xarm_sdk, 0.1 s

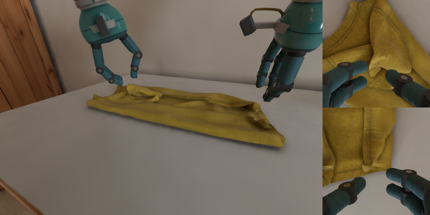R 513 -61 867, 35 0 -94, 94 -2 35, 26, tips 0 -22 146, 12 21 146, -12 21 146. L 455 262 876, 34 -9 -94, 61 -74 29, 23, tips 0 20 146, 12 -19 146, -12 -19 146. Base. Head 24 26. Camera 180 38 948, 82 37 -44, 41 -91 0
right.set_servo_cartesian([512.7, -60.9, 867.0, 159.4, -0.6, 89.2])
right.set_gripper_position(174)
right.move_thumb(0.0, -22.2, 145.6)
right.move_index(11.5, 20.7, 146.3)
right.move_middle(-11.5, 20.6, 146.4)
left.set_servo_cartesian([455.1, 262.2, 875.7, 162.8, -11.3, 43.1])
left.set_gripper_position(152)
left.move_thumb(0.0, 20.4, 145.5)
left.move_index(11.5, -19.1, 146.4)
left.move_middle(-11.5, -19.3, 146.3)
base.move(0.0, 0.0, 0.0)
head.move(24.0, 25.8)

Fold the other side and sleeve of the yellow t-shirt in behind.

right.set_servo_cartesian([511.0, -54.8, 861.1, 158.9, 0.1, 89.0])
right.set_gripper_position(176)
right.move_thumb(0.0, -22.2, 145.9)
right.move_index(11.5, 21.2, 146.3)
right.move_middle(-11.5, 21.3, 146.6)
left.set_servo_cartesian([455.1, 261.8, 874.2, 162.3, -10.5, 44.4])
left.set_gripper_position(156)
left.move_thumb(0.0, 20.9, 145.3)
left.move_index(11.5, -19.2, 146.3)
left.move_middle(-11.5, -19.0, 146.6)
